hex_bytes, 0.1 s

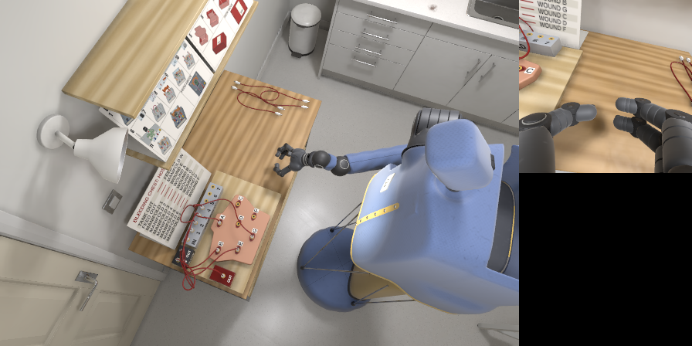R 79 1505 680, -69 67 28, 29 -10 95, 26, tips 0 -25 158, 15 24 160, -15 23 160. Base. Camera 2438, 0 93 38, 100 0 0

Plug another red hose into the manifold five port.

8089218A4791781812D4E800800800800800800800800800800800800
